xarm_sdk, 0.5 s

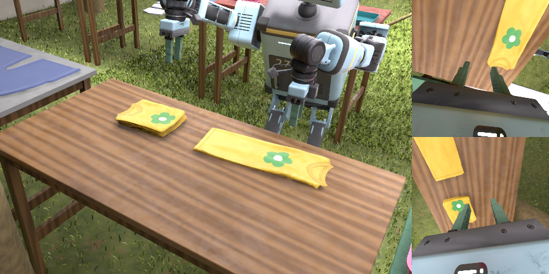R 632 -303 374, 16 1 -99, 99 0 16, 46. L 664 125 282, 0 0 -100, -100 0 0, 47. Base. Camera 1726 326 881, -76 -35 -54, -43 90 3
right.set_servo_cartesian([632.4, -302.6, 373.8, 170.7, -0.4, 90.1])
right.set_gripper_position(352)
left.set_servo_cartesian([663.9, 124.7, 282.4, -179.7, -0.1, -89.9])
left.set_gripper_position(363)
base.move(0.0, 0.0, 0.0)

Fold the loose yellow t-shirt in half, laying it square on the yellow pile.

right.set_servo_cartesian([631.6, -301.6, 375.1, 170.7, -0.3, 90.1])
left.set_servo_cartesian([663.0, 125.9, 283.3, -179.7, -0.2, -89.9])
base.move(36.2, -33.1, -0.1)
